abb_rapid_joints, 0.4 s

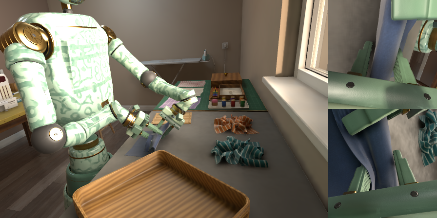R joints 27 25 -80 113 2 -82 15, 384 -13 49, 74 26 -62, 64 0 76, 36. L joints 46 7 -52 59 120 -132 4, 376 46 32, -62 -26 -74, -76 0 64, 34. Torso joints 369. Base. Camera 670 -792 454, -28 90 -33, 96 27 -8
T_ROB_R: MoveAbsJ [27.4,25.3,-79.7,112.8,2.0,-81.6,15.2], vmax, fine, tool0;
T_ROB_R: g_MoveTo 35.6;
T_ROB_L: MoveAbsJ [45.9,7.4,-52.2,59.1,120.4,-131.9,4.1], vmax, fine, tool0;
T_ROB_L: g_MoveTo 33.5;
Set_torso [368.9];
Set_base [0.0,0.0,0.0];

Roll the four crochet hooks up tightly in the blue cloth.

T_ROB_R: MoveAbsJ [27.4,25.3,-79.7,112.8,2.0,-81.6,15.3], vmax, fine, tool0;
T_ROB_R: g_MoveTo 34.6;
T_ROB_L: MoveAbsJ [46.0,8.0,-52.7,60.6,121.5,-132.2,5.4], vmax, fine, tool0;
Set_base [0.0,-0.1,0.0];
